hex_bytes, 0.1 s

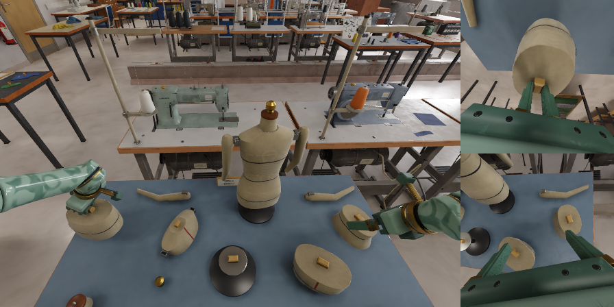R 385 506 302, -17 87 47, 95 1 31, 110. L -489 598 401, -47 88 10, -22 0 -98, 18. Base. Head -2 41. Camera 768, 0 66 75, 100 0 0

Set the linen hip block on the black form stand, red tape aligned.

800800800800800800000800800800800800800FFF800800800800800
